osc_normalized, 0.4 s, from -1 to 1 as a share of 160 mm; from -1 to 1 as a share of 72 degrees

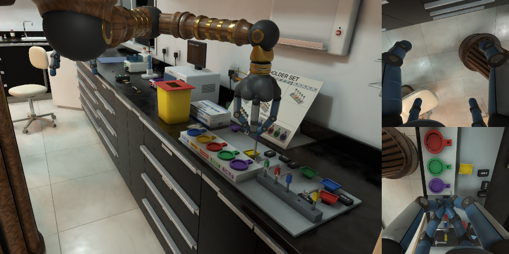R 466 -529 168, 1 -2 -100, 20 -98 2, 5, tips 0 -12 178, 12 -1 177, -1 13 178, -13 2 178. L 508 267 263, 0 0 -100, 0 -100 0, 195, tips 0 110 179, 110 0 179, 0 -110 179, -110 0 179. Base. Camera -336 -696 506, 83 40 -39, 45 -89 4

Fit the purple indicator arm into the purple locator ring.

[-0.015, 0.040, -0.005, 0.000, 0.007, 0.000, 1.00, -0.006, -0.001, 0.003, 0.000, 0.007, -0.004, 0.000, 0.000, 0.000, 0.000, 0.000, 0.000, 0.000, -0.002, 0.000, 0.000, 0.000, 0.000, -1.00, 0.000, 0.000, 0.000, 0.000, 0.000, 0.000, 0.000, 0.000, 0.000, 0.000, 0.000, 0.000, 0.000, 0.000, 0.000]
